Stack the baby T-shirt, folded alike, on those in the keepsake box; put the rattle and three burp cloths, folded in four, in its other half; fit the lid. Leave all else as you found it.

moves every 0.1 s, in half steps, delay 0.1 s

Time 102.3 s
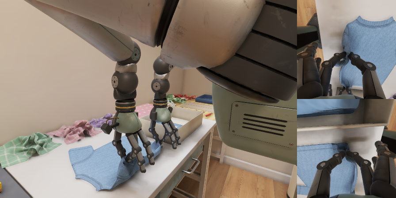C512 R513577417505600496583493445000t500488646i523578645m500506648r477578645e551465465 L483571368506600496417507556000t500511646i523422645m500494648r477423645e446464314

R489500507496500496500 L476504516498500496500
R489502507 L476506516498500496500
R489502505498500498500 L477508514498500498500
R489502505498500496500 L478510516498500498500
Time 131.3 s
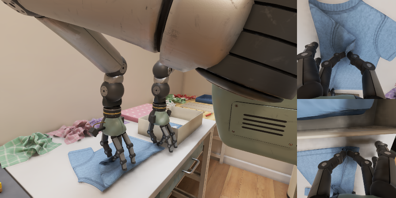C512 R511582420500600500583500444000t500491646i523578645m500508648r477578645e551470467 L469579384500600500417500556000t500510646i523422645m500493648r477423645e447469324

R498494500 L490470497
R498494500 L494468495
R500494498 L497468494
R500494498 L499468492498502498500
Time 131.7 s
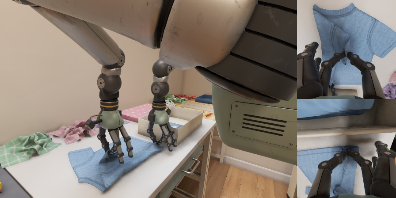C512 R510581420500600500583500444000t500491646i523578645m500508648r477578645e551470467 L467573383500600500417500556000t500510646i523423645m500493648r477423645e448466321

R498494498 L501468490
R498494500 L501468488496500498500
L501468486496500496500
R500496498 L503472486
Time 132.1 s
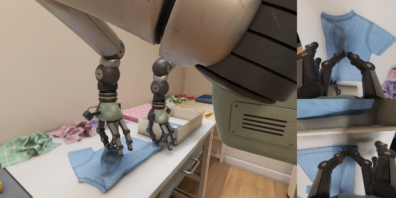C512 R510580421500600500583500444000t500491646i523578645m500508648r477578645e551469467 L466565381503600498417503556000t500510646i523423645m500493648r477423645e448461317

R500496498 L503476486
L503482490498500498500
L503488492
L502494496
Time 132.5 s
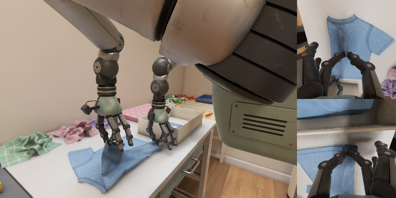C512 R510579420500600500583500444000t500491646i523578645m500508648r477578645e551469467 L467562379504600497418505556000t500510646i523423645m500493648r477423645e448459315

L502496498
hold
hold
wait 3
R502496498 L504494496
